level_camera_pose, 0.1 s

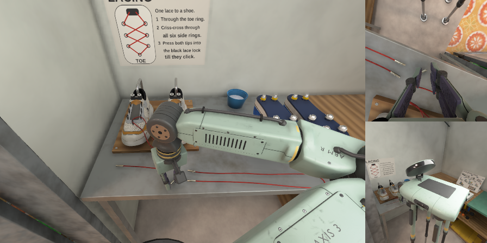R -36 480 266, 0 100 0, -91 0 -41, 21. Base. Head -17 41. Camera 516, 0 66 75, 100 0 0
R491620316500600500409500459021 B500500500 E500500

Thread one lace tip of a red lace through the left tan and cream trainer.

R491618317500600500426500433036
